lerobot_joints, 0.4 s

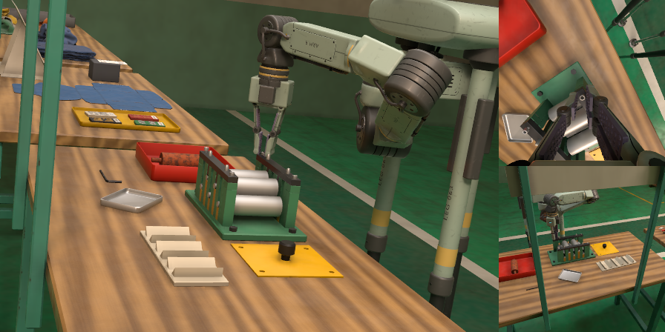R joints -70 111 60 136 54 94 54, 498 -33 131, 0 0 -100, -80 60 0, 14. Torso joints 618. Base. Camera 1220 1562 474, -39 -90 -22, -92 37 13
{"j1.pos": -70.3, "j2.pos": 111.2, "j3.pos": 59.8, "j4.pos": 136.2, "j5.pos": 53.8, "j6.pos": 93.7, "j7.pos": 54.2, "grip.pos": 12, "t1.pos": 618.1, "forward.pos": 0.0, "left.pos": 0.0, "turn_left.pos": 0.0}

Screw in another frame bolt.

{"j1.pos": -71.2, "j2.pos": 112.3, "j3.pos": 60.0, "j4.pos": 135.9, "j5.pos": 53.2, "j6.pos": 92.9, "j7.pos": -1.1, "grip.pos": 12, "t1.pos": 617.1, "forward.pos": 0.1, "left.pos": 0.1, "turn_left.pos": 0.0}
